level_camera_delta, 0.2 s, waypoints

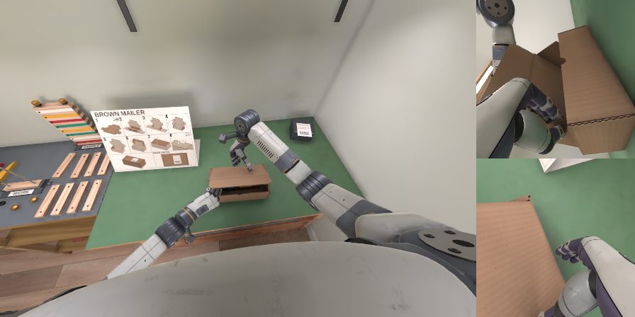R 17 596 386, 28 81 -52, -54 58 61, 96, tips 15 -12 123, 21 106 124, 4 106 125, -12 107 121, -28 104 102. L -101 604 288, 7 30 95, -97 26 -1, 0, tips 15 -36 123, 20 -47 124, 6 -49 124, -12 -52 119, -27 -65 108. Base. Head -9 54. Camera 705, 0 81 58, 100 0 0

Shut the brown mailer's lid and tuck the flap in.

R500499501500500500500t500499500i500500500m500500500r500500500l500500499 L500500500499500499500t500496499i500503499m500501500r500501500l500500500 B500500500 E500500
